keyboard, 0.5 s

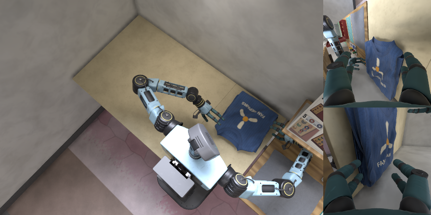R 547 1601 400, -63 49 60, -36 -87 34, 69, tips 18 -43 131, 19 43 131, -19 43 131, -19 -42 131. L 178 1530 450, 59 61 -52, -47 79 40, 112, tips 19 66 131, 19 -66 131, -19 -66 131, -19 66 131. Base. Camera 1700, -9 94 33, 100 9 0

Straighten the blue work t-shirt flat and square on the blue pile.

R> a6 r22 s6 i3 e1 j3 z16 thumb 0 -7 0 index 0 7 0 middle 0 7 0 ring 0 -7 0
